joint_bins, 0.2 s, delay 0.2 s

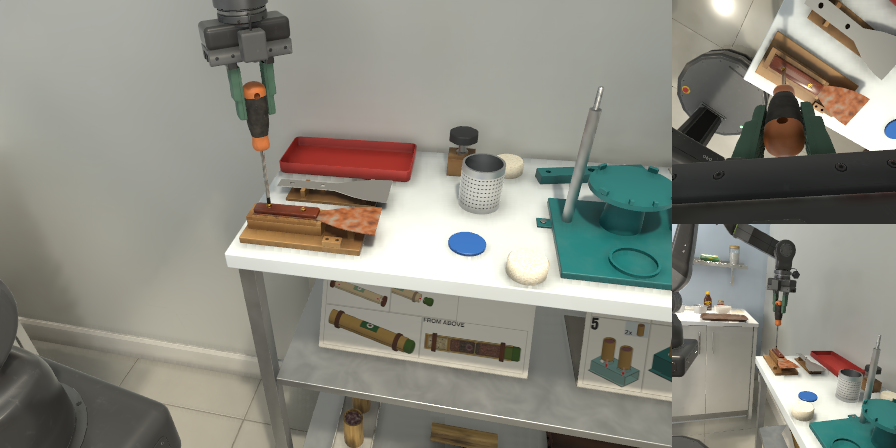R joints 0 26 86 0 69 -46, 519 -61 219, 0 1 -100, 72 -69 -1, 31. Torso joints 489. Base. Camera -61 -446 492, 74 34 -58, 39 -92 -5

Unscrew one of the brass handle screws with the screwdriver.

128 129 127 128 129 38 0 128 128 128 128
